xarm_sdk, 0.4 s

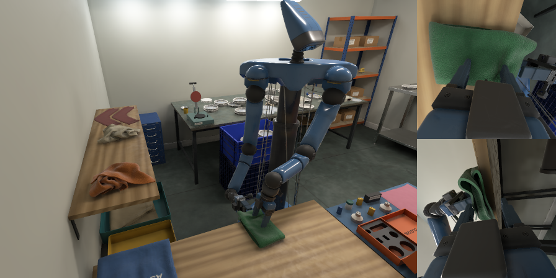R 534 -180 791, 81 56 17, 14 10 -99, 64. L 603 -126 838, 13 -19 -97, -82 -57 0, 68. Base. Camera 1466 -145 1676, -87 -23 -44, -25 97 -2
right.set_servo_cartesian([534.3, -180.0, 790.7, -80.3, 0.2, -55.2])
right.set_gripper_position(574)
left.set_servo_cartesian([603.5, -125.7, 837.9, 179.8, -13.3, -55.3])
left.set_gripper_position(616)
base.move(0.0, 0.0, 0.0)

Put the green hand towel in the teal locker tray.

right.set_servo_cartesian([542.1, -173.4, 790.9, -80.5, 0.3, -55.2])
left.set_servo_cartesian([603.7, -125.3, 836.5, 180.0, -13.3, -55.3])
left.set_gripper_position(615)
base.move(-0.1, -0.1, 0.0)
